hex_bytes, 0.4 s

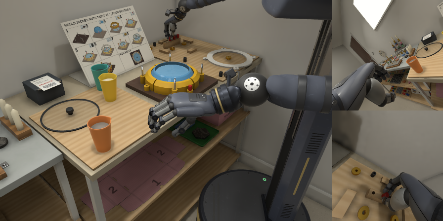R 20 529 1550, 0 100 -1, -62 0 78, 8, tips 15 34 124, 23 57 125, 6 58 125, -10 40 61, -21 39 55. L -3 403 519, -50 87 1, 86 50 -2, 44, tips 15 -18 124, 21 -76 125, 4 -77 125, -12 -77 121, -27 -78 109. Base. Camera 1396, 0 56 83, 100 1 0

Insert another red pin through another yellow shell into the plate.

7FF8017EA800800800FFF80080080080080080080080080080280A7D27F980D7E38008008008008008008B2800800800800800800800800800800800800800800800800800800
